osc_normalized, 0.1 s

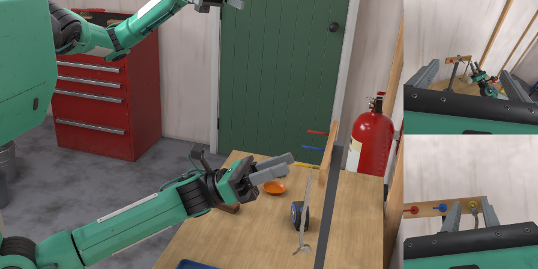R 717 65 1165, 85 4 52, 0 -100 7, 36. L 458 433 1386, 72 -69 -7, -68 -72 15, 110. Camera 820 -635 1563, -32 84 -44, 93 36 1

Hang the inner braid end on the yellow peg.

[-0.110, -0.002, -0.025, 0.000, -0.004, 0.001, -0.39, 0.000, 0.000, 0.000, 0.000, 0.000, 0.000, -1.00]
